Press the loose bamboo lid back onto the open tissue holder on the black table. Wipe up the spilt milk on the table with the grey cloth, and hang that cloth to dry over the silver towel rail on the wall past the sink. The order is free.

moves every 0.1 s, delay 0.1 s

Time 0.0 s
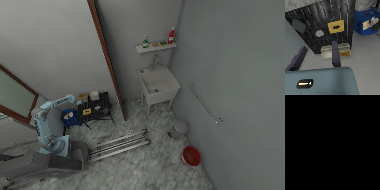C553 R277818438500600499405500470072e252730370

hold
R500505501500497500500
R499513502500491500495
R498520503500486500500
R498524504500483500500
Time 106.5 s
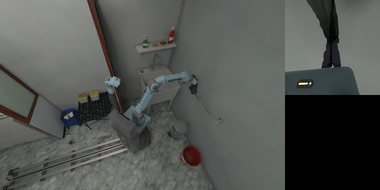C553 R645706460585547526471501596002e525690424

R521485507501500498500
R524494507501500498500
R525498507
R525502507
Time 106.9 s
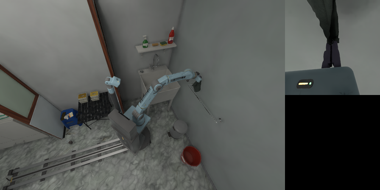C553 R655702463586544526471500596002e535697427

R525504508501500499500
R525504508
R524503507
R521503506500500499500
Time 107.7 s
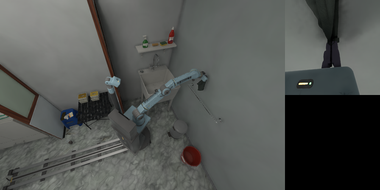C553 R671704468587542527470500596002e556716429

hold
R500501500
hold
hold
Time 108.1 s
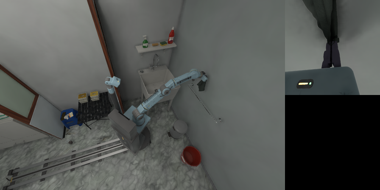C553 R670704468587542527470500596002e556716429

hold
hold
R500507500
R500515500500500501500
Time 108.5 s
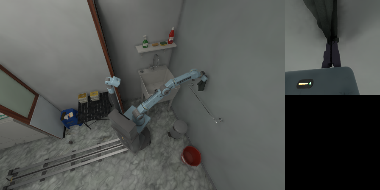C553 R670705468587542527470500596002e555715429

R499520500
R500524500500501501500
R500524500500501501500
R501525501499500501500
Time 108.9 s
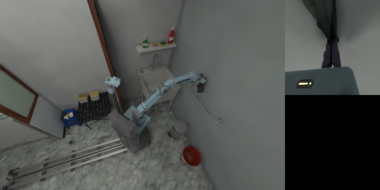C553 R670715468586544526471500596002e551711430

R501524500
R500524500500500502500
R500524500
R500525500
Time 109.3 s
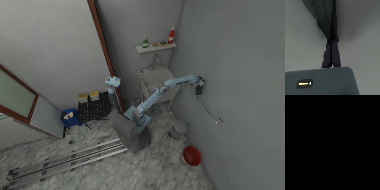C553 R670725468585545526471500596002e550710431

R500525500500500501500
R499524499499500502500
R498526499499500503500
R497525499499500504500
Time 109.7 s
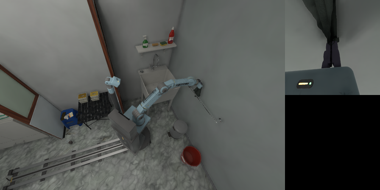C553 R670735468584547526470500596002e549710431

R496524498498501505500
R494525498498501506500
R492525498498500507500
R491522497498500507500
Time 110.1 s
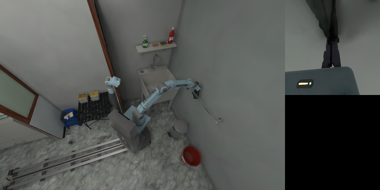C553 R668746467580554524471500596002e549710432

R491521497498500507500
R491520498498500506500
R491517498499500504500
R491515498499500503500
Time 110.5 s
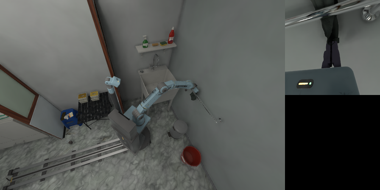C553 R664755466575562523471500596002e549710432

R492514498
R493512498499500501500
R495507498500500501500
hold
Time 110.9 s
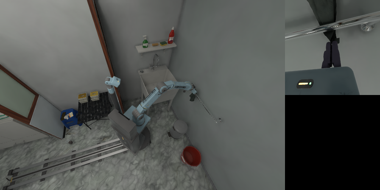C553 R661761465573564522471500596002e547709432

hold
R500500501
hold
hold
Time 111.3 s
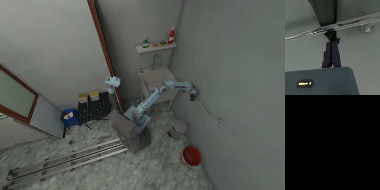C553 R660761465573564523471500596002e547708431

hold
hold
hold
hold
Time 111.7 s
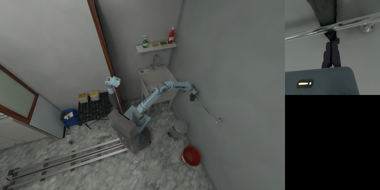C553 R660761465573564523471500596002e547708431

hold
hold
hold
R497502499
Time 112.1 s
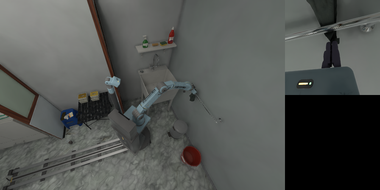C553 R660761465573564523471500596002e547708431

R494505498
R492506497
R491508497499500500500
R491509497
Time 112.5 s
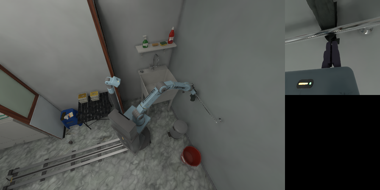C553 R657763464573564522471500596002e545706431

R492509498
R494510498
R496511498
R498511498
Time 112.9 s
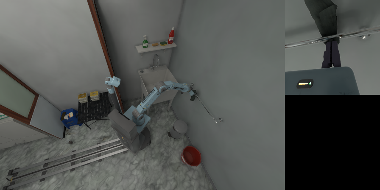C553 R655768463573564522471500596002e545705430

R498510499
R498510500
R499510500
R500510500
